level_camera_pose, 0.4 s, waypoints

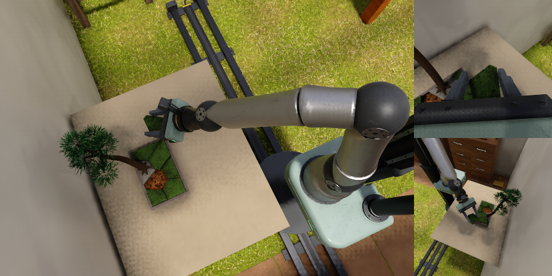R -162 881 280, -76 64 12, 16 0 99, 54. Base. Camera 1041, 0 97 26, 100 0 0
R460720320424564512516500599054 B500500500

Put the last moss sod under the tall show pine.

R479714306427564476469501595050
